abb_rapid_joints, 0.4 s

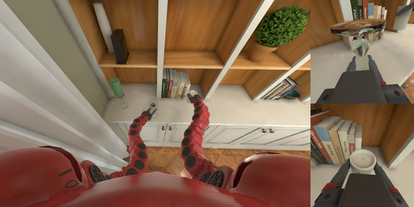R joints 39 7 -18 19 1 -15 -39, 772 -310 176, 89 -5 -46, -6 -100 -1, 65. L joints 44 -1 -24 16 31 -17 -101, 678 28 86, 82 -48 -31, -50 -87 0, 32. Torso joints 863. Camera 158 1 864, 60 2 -80, 3 -100 0
T_ROB_R: MoveAbsJ [39.3,7.5,-17.9,18.8,1.4,-15.3,-38.7], vmax, fine, tool0;
T_ROB_R: g_MoveTo 64.8;
T_ROB_L: MoveAbsJ [44.2,-1.0,-23.6,16.2,31.5,-17.3,-101.3], vmax, fine, tool0;
T_ROB_L: g_MoveTo 32.4;
Set_torso [863.3];

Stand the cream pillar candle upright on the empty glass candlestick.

T_ROB_R: MoveAbsJ [30.8,5.0,-21.6,25.5,1.8,-23.5,-49.5], vmax, fine, tool0;
T_ROB_R: g_MoveTo 59.3;
T_ROB_L: MoveAbsJ [44.1,-1.0,-23.5,16.2,31.4,-17.2,-101.3], vmax, fine, tool0;
T_ROB_L: g_MoveTo 27.6;
